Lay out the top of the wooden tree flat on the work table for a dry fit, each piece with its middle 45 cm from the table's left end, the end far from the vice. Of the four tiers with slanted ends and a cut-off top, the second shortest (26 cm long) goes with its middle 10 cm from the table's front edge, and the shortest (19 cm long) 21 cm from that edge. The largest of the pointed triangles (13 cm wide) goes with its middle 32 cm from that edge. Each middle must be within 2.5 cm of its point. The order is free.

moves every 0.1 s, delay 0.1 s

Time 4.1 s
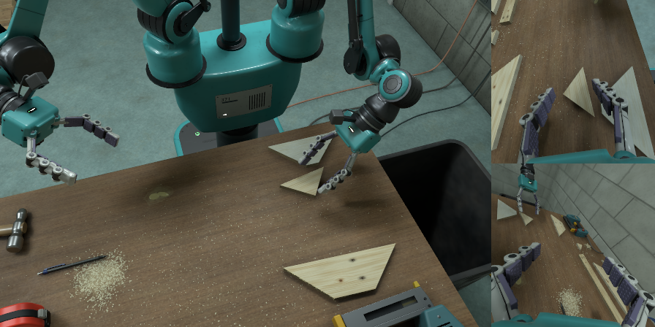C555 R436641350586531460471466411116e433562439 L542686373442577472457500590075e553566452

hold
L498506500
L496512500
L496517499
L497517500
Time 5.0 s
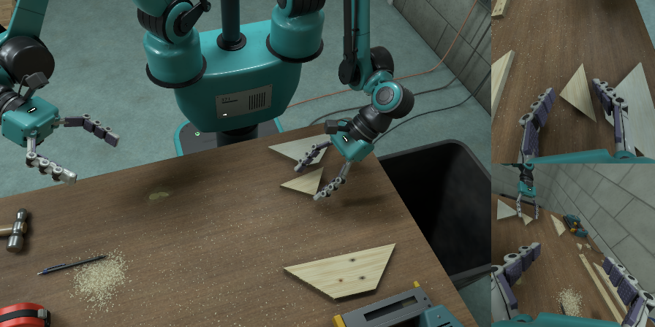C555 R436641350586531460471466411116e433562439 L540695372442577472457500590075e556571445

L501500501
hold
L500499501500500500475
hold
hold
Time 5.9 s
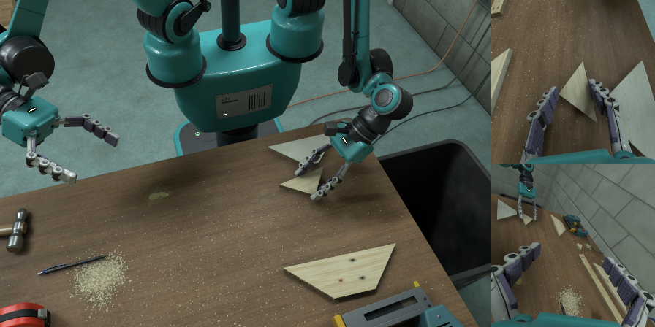C555 R436641350586531460471466411116e433562439 L540695372442577472457500590060e556571444

L501487501
L500478501
L500471501
L500474501
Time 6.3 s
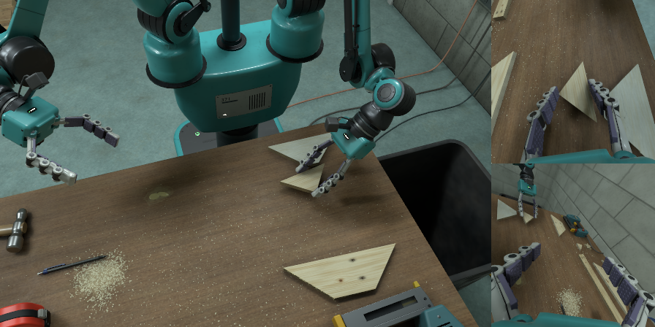C555 R436641350586530460471466411116e433562439 L540689372443577473457500590060e554567450

L500484501
hold
hold
L501498501
L501498501
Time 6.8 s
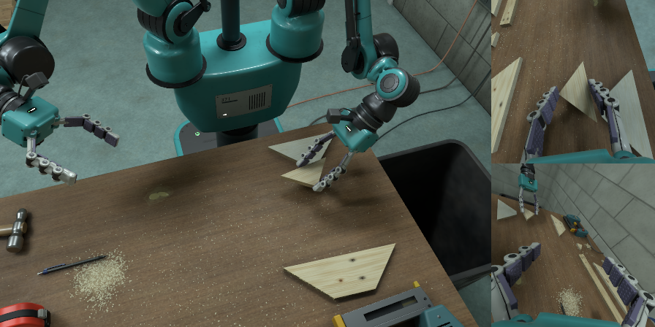C555 R436641350586531460471466411116e433562439 L540685372442577472457500590060e552566453

L496497496
L487496487500501500500
L476495476500502500500
L466494466500503501500
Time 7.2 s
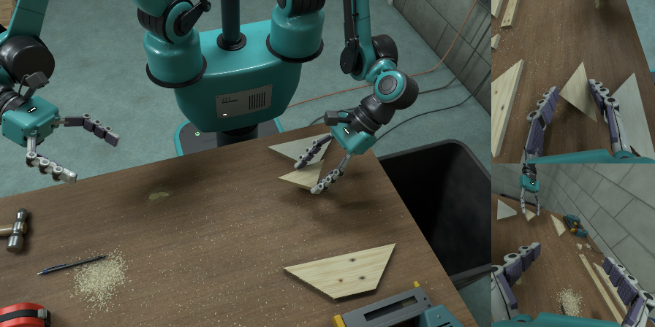C555 R436641350586531460471466411116e433562439 L536685368442577473458500591060e551566451

L461494460499503501500
L458494458499504501500
L457495457499505500500
L457495456499505500500
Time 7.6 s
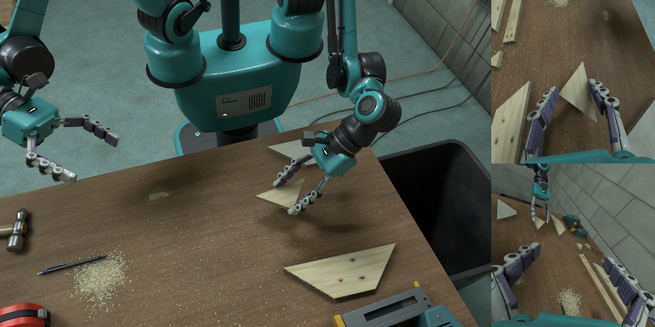C555 R436641350586531460471466411116e433562439 L521683353441577476463500593060e546570444

L457496456499505501500
L457497456499504501500
L457499457499504501500
L458502458499503500500
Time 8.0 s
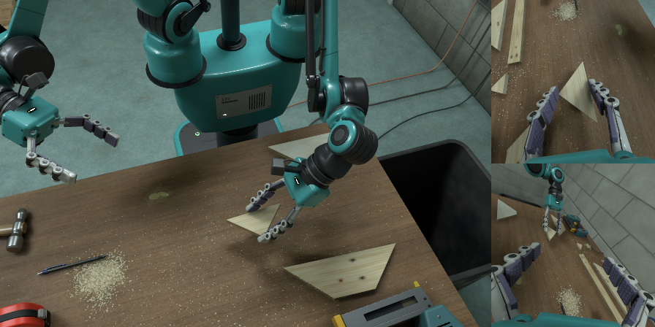C555 R436641350586531460471466411116e433562439 L506683337439577480468500595060e541576434

L462506461499502500500
L467511466
L475516474
L484521483
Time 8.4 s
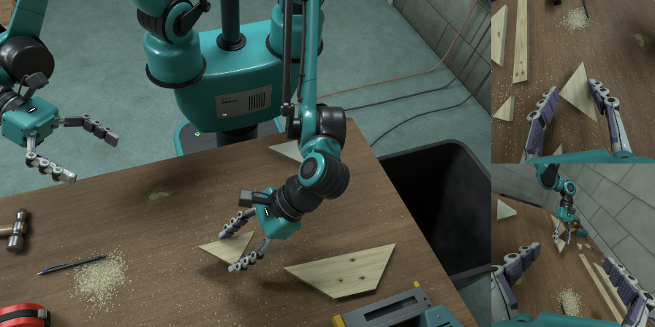C555 R436641350586531460471466411116e433562439 L493687324439577481470500596060e535585424

L492522491
L497519497
L499514500
L500507501
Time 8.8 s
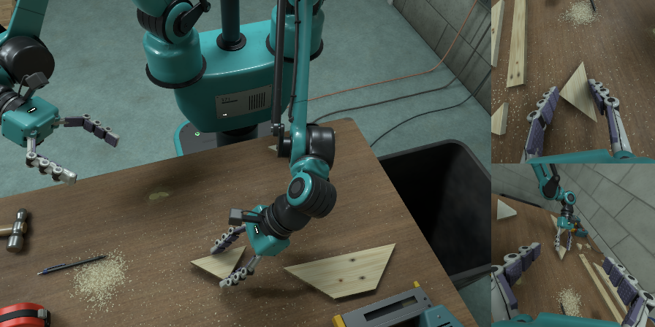C555 R436641350586531460471466411116e433562439 L491694321439577480470500595060e534590420

L501503501
hold
L501499501500501500500
hold
hold
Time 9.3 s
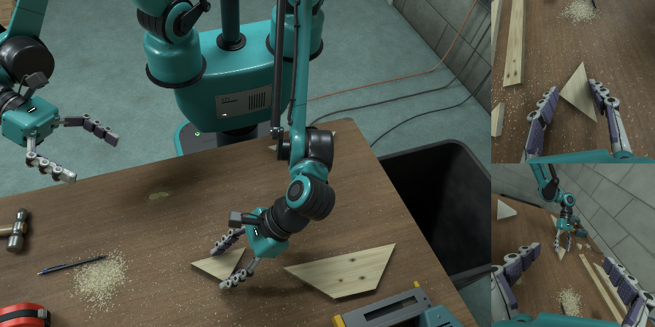C555 R436641350586531460471466411116e433562439 L491695321439577481470500596060e534591419

L501499501500500500500
L501499501500500500512
hold
hold
hold
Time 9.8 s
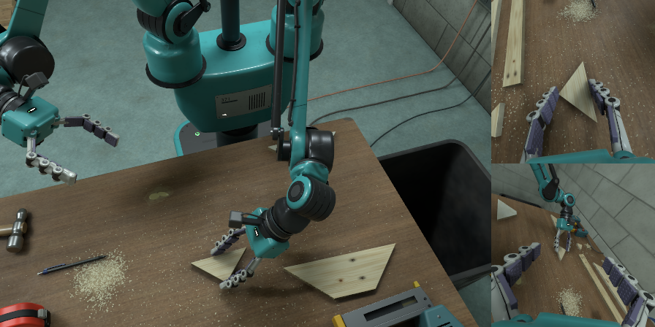C555 R436641350586531460471466411116e433562439 L491695321439577481471500596073e534591419

hold
hold
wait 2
L502484501
L507471501
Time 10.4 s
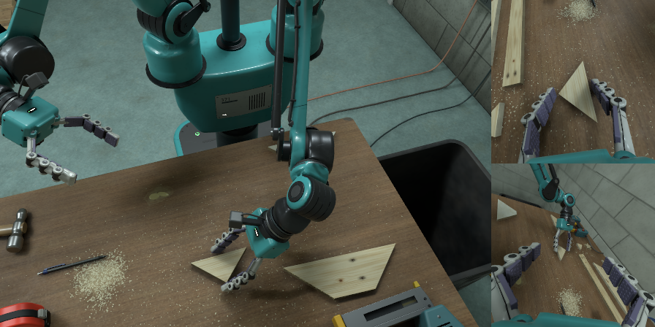C555 R436641350586531460471466411116e433562439 L491695321439577481471500596072e535591420

L523462501
L540464500500501500504
L555473498500502501500
L562483498500503501513
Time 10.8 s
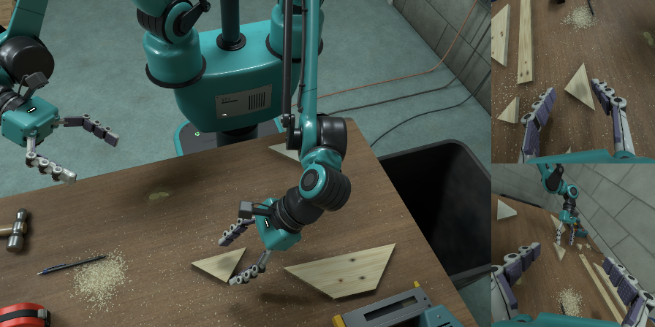C555 R436641350587530460471466411116e433562439 L500683321439577482471500596074e540585424

L565492498
L566497498500503500507
L567500498500503500500
L567503498500503500500
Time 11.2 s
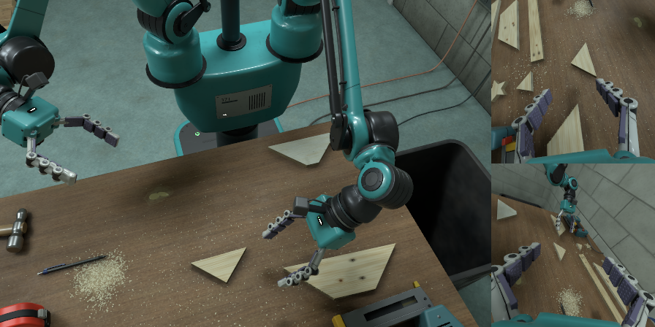C555 R436641350586530460471466411116e433562439 L523681320438577484475500597093e550588423

L564507499500502500500
L558509499500502499500
L548511500
L536511500500501500503
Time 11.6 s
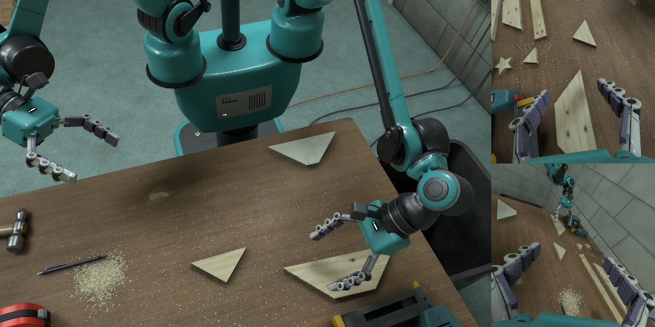C555 R436641350586531460471466411116e433562439 L546684319437577486478500597093e559594420

L522508500500500500503
L510504500500500500503
hold
hold
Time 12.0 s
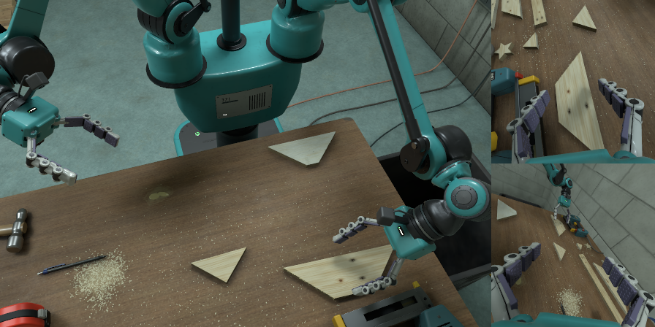C555 R436641350586531460471466411116e433562439 L553687319437576486478500598096e562597419

hold
L502506500
L505513500
L506518500
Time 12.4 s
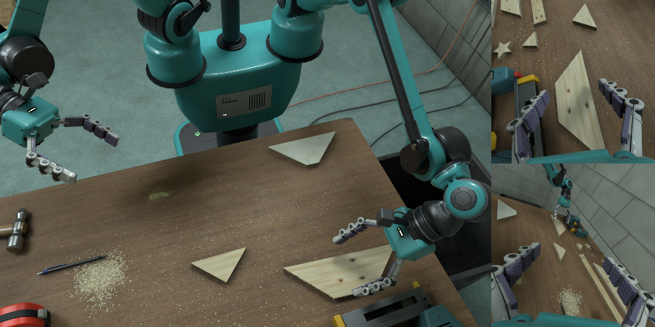C555 R436641350586531460471466411116e433562439 L554689319437577486478500598096e563598418

L505518500
L503515500
L501511500
L501506501
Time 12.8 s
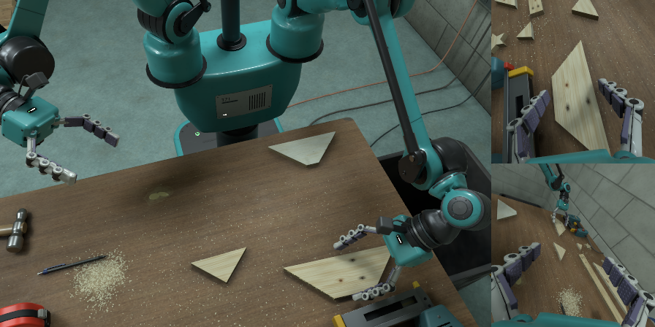C555 R436641350586531460471466411116e433562439 L555695318437576486478500598096e564602417

hold
L500500501
L500499501
L500499501500500500476
hold
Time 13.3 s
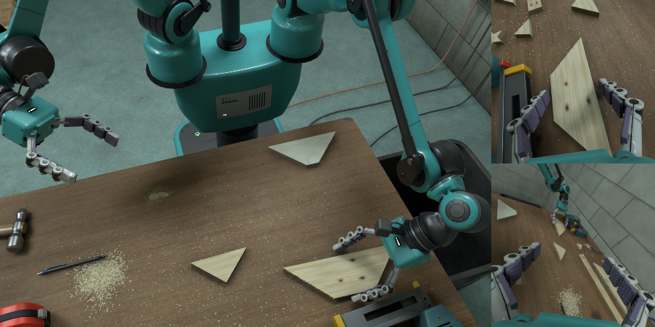C555 R436641350586531460471466411116e433562439 L555697318437577486478500598096e564603416

hold
hold
hold
hold
L501494501
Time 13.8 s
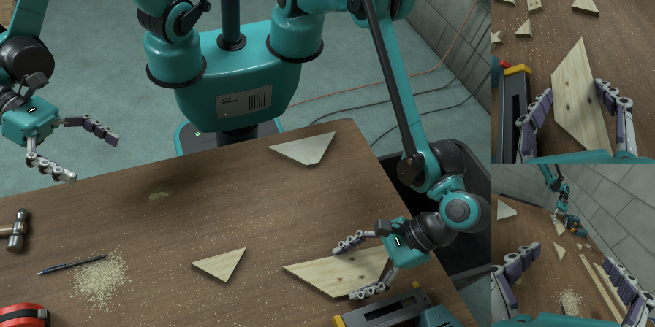C555 R436641350586531460471466411116e433562439 L555697318437577486478500598082e564603416

L501486501
L500477501
L500470501
L500473501
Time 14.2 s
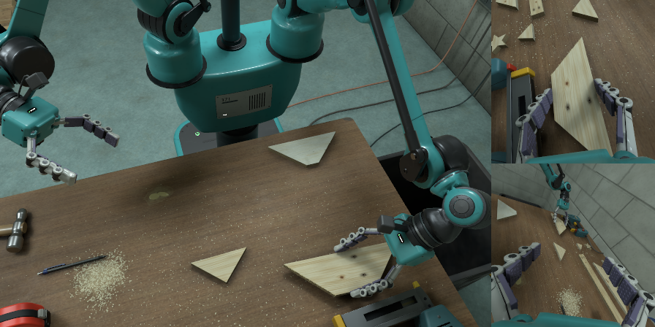C555 R436641350586531460471466411116e433562439 L555690318437577486478500598082e563599418

hold
L501493501
hold
hold
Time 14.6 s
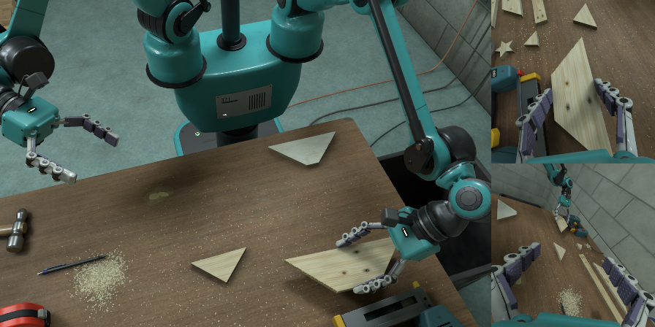C555 R436641350586531460471466411116e433562439 L555686318437577486478500598082e563597419

L500498501
L494497505
L483496512
L470495522499499500500
L459494530
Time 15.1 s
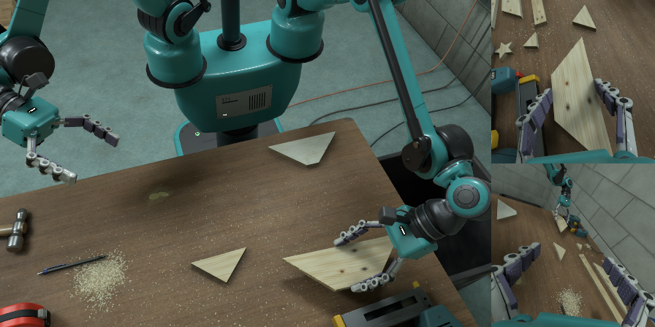C555 R436641350586531460471466411116e433562439 L551686321437577486478500598082e560593421

L452494535500499500500
L449494537501499500500
L448495537501498500500
L448495538
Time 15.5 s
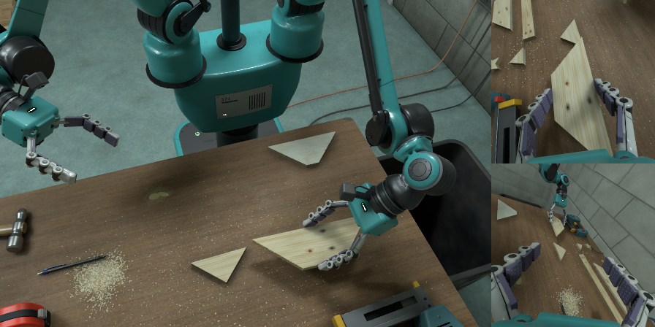C555 R436641350586530460471466411116e433562439 L534685333438577484476500597082e552581430

L448496538500498500500
L448496538
L448497538500498501500
L448497538
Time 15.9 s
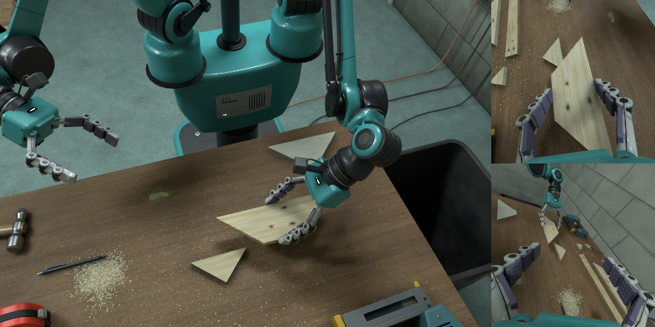C555 R436641350586530460471466411116e433562439 L515684346439577483473501596082e543573438

L448498538500499501500
L447498538500499500500
L448500537
L449502537500499501500
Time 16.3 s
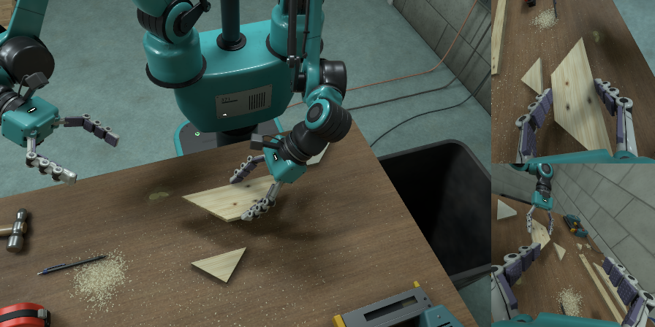C555 R436641350586531460471466411116e433562439 L495684359439577481471501596082e536568446

L453506534
L458509531
L468514524
L478520517
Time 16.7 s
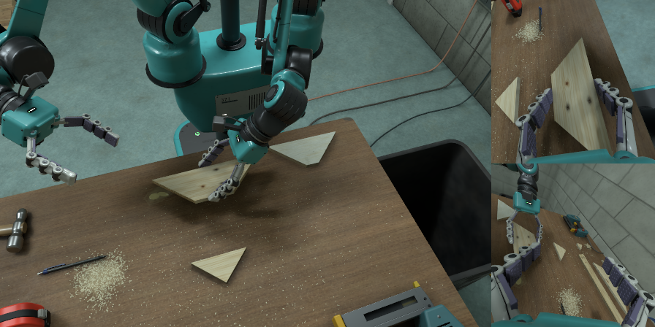C555 R436641350586531460471466411116e433562439 L478687371439576480470501596082e529567448

L488522510
L495520505501500500500
L499514503
L500507502
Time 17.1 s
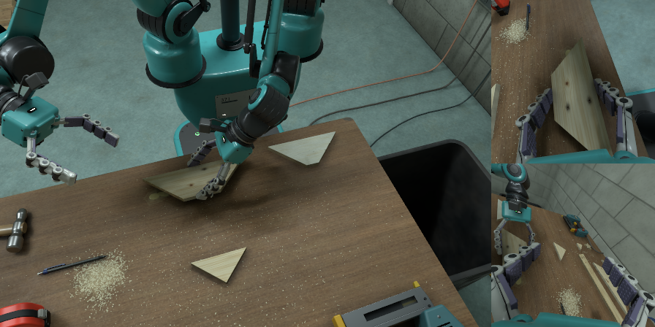C555 R436641350586531460471466411116e433562439 L474695374438576481470500596082e527571442

L500502501
hold
hold
hold
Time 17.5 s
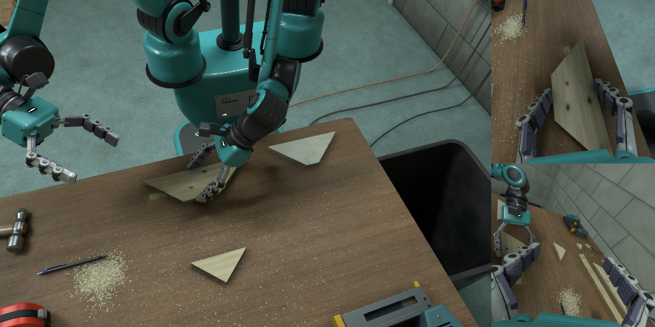C555 R436641350586531460471466411116e433562439 L474697374438577481471500596082e526572441

L501499501499500500512
hold
hold
L500498501500500500500
hold
